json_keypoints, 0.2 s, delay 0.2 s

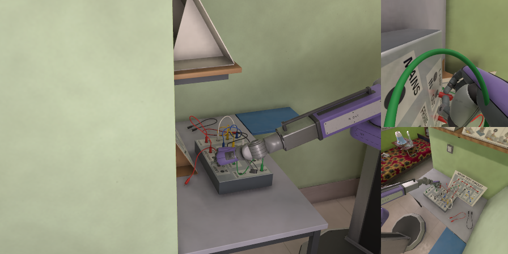R 625 -420 886, -27 -75 -60, 94 -34 0, 0, tips 16 40 102, 18 59 106, 7 32 70, -8 29 64, -17 31 56. Base. Camera 1702 817 1928, -53 -71 -47, -80 60 0
{"arm": {"points": [657.8, -329.4, 958.4, 615.9, -416.1, 886.1, 634.7, -423.0, 886.2], "thumb": [16.0, 39.9, 102.3], "index": [18.4, 59.1, 106.2], "middle": [6.6, 32.3, 70.1], "ring": [-7.6, 28.7, 63.8], "little": [-17.1, 31.0, 56.2]}, "base": [0.0, 0.0, 0.000]}

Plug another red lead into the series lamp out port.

{"arm": {"points": [656.3, -328.7, 954.3, 614.1, -415.2, 881.9, 632.8, -422.0, 881.9], "thumb": [20.1, 56.9, 89.3], "index": [23.2, 38.8, 92.0], "middle": [6.5, 32.2, 70.8], "ring": [-7.9, 29.0, 63.1], "little": [-15.9, 31.3, 56.5]}, "base": [0.0, 0.2, 0.000]}
